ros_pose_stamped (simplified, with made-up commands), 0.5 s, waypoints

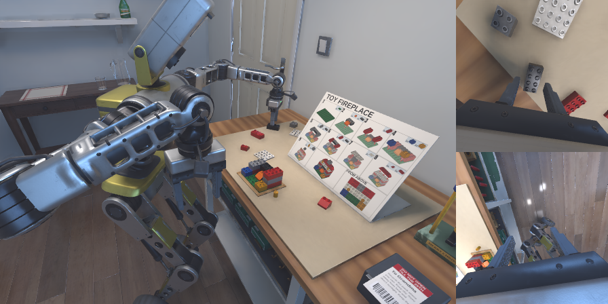R 290 -320 223, 0 0 -100, -77 -64 0, 73. L 410 497 58, 0 0 -100, -19 -98 0, 48. Base. Camera 442 -704 588, -19 83 -52, 97 23 1
right_pose: {position: {x: 0.2898, y: -0.3202, z: 0.2228}, orientation: {x: -0.906, y: 0.423, z: 0.001, w: 0.000}}
right_gripper: {position: 0.0726}
left_pose: {position: {x: 0.4099, y: 0.4969, z: 0.0579}, orientation: {x: -0.996, y: 0.094, z: 0.001, w: 0.001}}
left_gripper: {position: 0.0483}
base: {forward: 0.0000, left: 0.0000, turn_left: 0.000}

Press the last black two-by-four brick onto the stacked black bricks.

right_pose: {position: {x: 0.2908, y: -0.3192, z: 0.2232}, orientation: {x: -0.907, y: 0.420, z: -0.002, w: 0.000}}
left_pose: {position: {x: 0.4103, y: 0.4950, z: 0.0319}, orientation: {x: -0.996, y: 0.094, z: 0.002, w: 0.001}}
